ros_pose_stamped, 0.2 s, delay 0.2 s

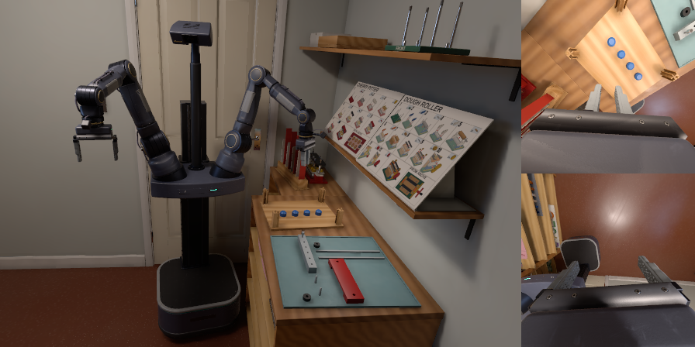R 363 -399 349, 0 0 -100, 0 -100 0, 110. L 268 488 257, 7 7 -100, 60 -80 -1, 25. Base. Camera 1605 -179 772, -88 29 -37, 29 95 7
right_pose: {position: {x: 0.3630, y: -0.3993, z: 0.3494}, orientation: {x: -1.000, y: 0.000, z: 0.000, w: 0.000}}
right_gripper: {position: 0.1100}
left_pose: {position: {x: 0.2677, y: 0.4878, z: 0.2574}, orientation: {x: -0.947, y: -0.318, z: -0.044, w: 0.020}}
left_gripper: {position: 0.0246}
base: {forward: 0.0000, left: 0.0000, turn_left: 0.000}

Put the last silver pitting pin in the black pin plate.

right_pose: {position: {x: 0.3634, y: -0.3992, z: 0.3493}, orientation: {x: -1.000, y: 0.000, z: 0.001, w: 0.000}}
left_pose: {position: {x: 0.3810, y: 0.4434, z: 0.2071}, orientation: {x: -0.931, y: -0.360, z: -0.061, w: 0.024}}
